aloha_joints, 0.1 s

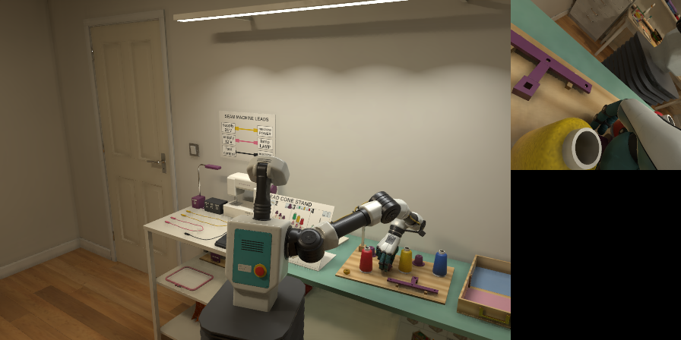R joints -46 134 59 -23 93 -5, 455 -453 33, 8 9 -99, -91 41 -4, 46, tips 15 17 124, 24 77 125, 6 78 125, -10 40 66, -21 39 60. Torso joints 191. Base. Camera -1258 -454 912, 91 33 -26, 33 -94 -2
[-0.810, 2.339, 1.029, -0.401, 1.622, -0.093, 0.47, 0.015, 0.017, 0.124, 0.024, 0.077, 0.125, 0.006, 0.078, 0.125, -0.010, 0.040, 0.066, -0.021, 0.039, 0.060, 0.191, 0.000, 0.000, 0.000]

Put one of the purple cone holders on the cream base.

[-0.810, 2.338, 1.028, -0.401, 1.622, -0.093, 0.38, 0.015, 0.022, 0.124, 0.024, 0.072, 0.125, 0.006, 0.074, 0.125, -0.010, 0.040, 0.067, -0.021, 0.039, 0.060, 0.191, 0.000, 0.000, 0.000]
